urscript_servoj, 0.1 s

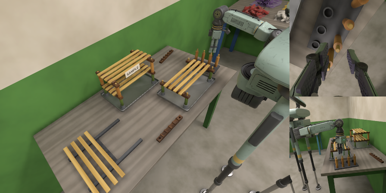R joints 84 100 -83 84 99 -98 -38, 655 -376 907, 0 0 -100, 63 -77 0, 35. Torso joints 615. Base. Camera 99 607 1552, 58 -36 -73, -61 -78 -10
servoj([1.4626, 1.7406, -1.4516, 1.4574, 1.7315, -1.7099, -0.6708])
rq_move(180)
set_torso([0.615])
set_base([0.000, 0.000, 0.0000])

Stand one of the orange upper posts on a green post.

servoj([1.4655, 1.7315, -1.4568, 1.4676, 1.7212, -1.7009, -0.6669])
